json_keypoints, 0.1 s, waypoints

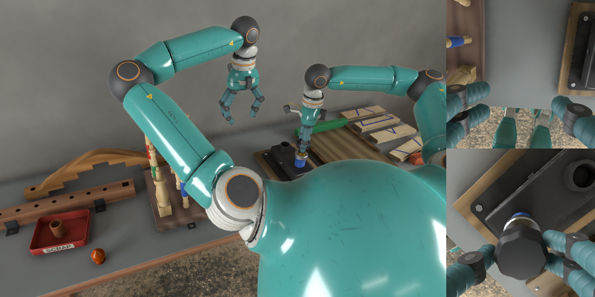R 452 -61 156, 0 0 -100, 91 -41 0, 38, tips 0 -28 145, 12 27 146, -12 26 146. L 432 157 293, 1 -1 -100, 24 -97 1, 54, tips 0 36 145, 12 -35 146, -12 -35 147. Base. Camera -301 307 742, 79 -10 -61, -13 -99 0
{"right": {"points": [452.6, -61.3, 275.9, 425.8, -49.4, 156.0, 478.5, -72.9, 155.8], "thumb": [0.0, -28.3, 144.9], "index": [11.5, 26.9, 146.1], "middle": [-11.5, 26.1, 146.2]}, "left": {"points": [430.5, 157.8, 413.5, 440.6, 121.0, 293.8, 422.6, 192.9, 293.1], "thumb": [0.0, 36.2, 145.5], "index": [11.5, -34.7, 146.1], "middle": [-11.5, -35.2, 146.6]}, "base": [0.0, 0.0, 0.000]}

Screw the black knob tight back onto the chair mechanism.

{"right": {"points": [453.4, -61.6, 277.2, 439.7, -44.7, 157.2, 466.5, -77.9, 157.1], "thumb": [0.0, -1.2, 134.9], "index": [11.5, 6.0, 140.1], "middle": [-11.5, 5.2, 139.2]}, "left": {"points": [430.6, 158.2, 412.9, 440.3, 121.1, 293.2, 422.9, 194.0, 292.7], "thumb": [0.0, 37.0, 145.5], "index": [11.5, -35.1, 146.1], "middle": [-11.5, -35.5, 146.7]}, "base": [-0.5, -0.3, 0.000]}
